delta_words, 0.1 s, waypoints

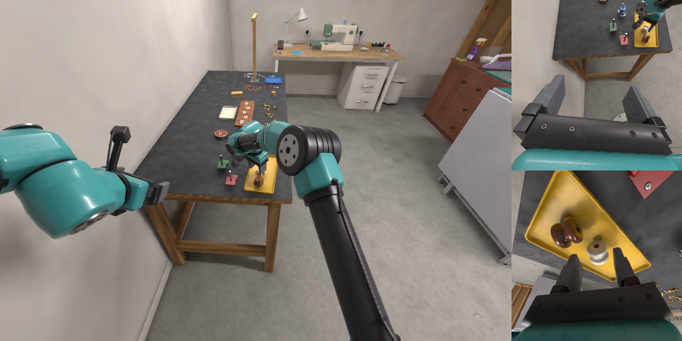R 8 639 739, 12 99 12, -72 0 69, 50. L -255 346 346, -3 61 79, 94 27 -18, 94. Camera 708, 0 67 75, 100 0 0

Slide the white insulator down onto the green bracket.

R right 5 down 29 away 5 tipaway 3 tipright 2 L right 0
